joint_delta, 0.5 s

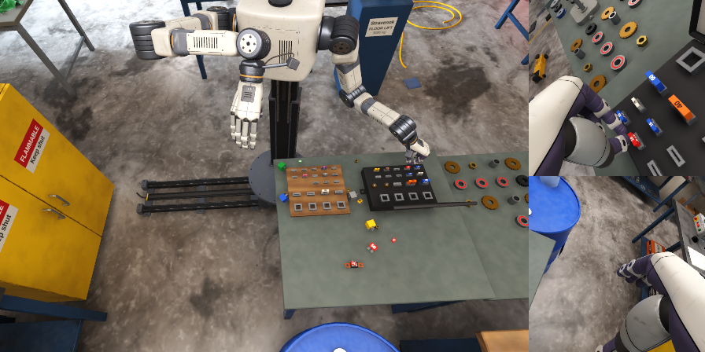R joints 113 18 -85 100 -103 94 -98, 521 18 1379, 0 0 -100, 100 0 0, 96, tips 15 -12 123, 21 106 124, 4 106 125, -13 107 122, -28 104 102. L joints -15 15 44 114 -10 -92 57, 258 602 982, 2 0 -100, 12 -99 0, 0, tips 15 -40 123, 17 -52 125, 6 -44 69, -10 -40 61, -21 -40 55. Torso joints 892. Base. Camera 1024 182 2019, -48 -14 -86, -22 98 -4

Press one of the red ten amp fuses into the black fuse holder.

R500500500499501500499500 L538499487473443451553500t500503501i500495501m500501505r500500505l500500504
